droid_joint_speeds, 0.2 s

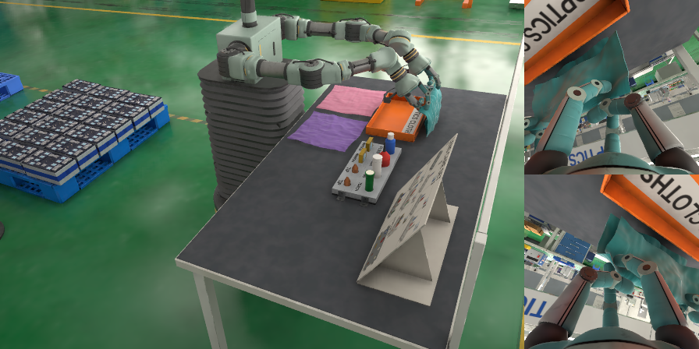R joints 90 7 -84 48 -145 75 116, 799 -69 121, 67 0 -75, 0 100 0, 10, tips 0 23 112, 10 6 147, -4 -2 143. L joints 88 14 -80 54 -146 76 113, 799 121 122, 67 0 -74, 0 100 0, 12, tips 0 -26 107, 8 -4 146, -7 -1 146. Torso joints 253. Base. Camera 1060 -1712 990, -43 69 -58, 88 47 -9

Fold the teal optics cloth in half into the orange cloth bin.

[-0.04, 0.08, -0.03, 0.18, -0.04, 0.04, 0.09, 1.00, 0.000, 0.000, 0.005, 0.000, 0.000, 0.000, 0.000, 0.000, 0.000, -0.04, 0.04, -0.03, 0.13, -0.04, 0.04, 0.08, 1.00, 0.000, 0.000, 0.005, 0.000, 0.000, 0.000, 0.000, 0.000, 0.000, 0.000, 0.000, 0.000, 0.00]
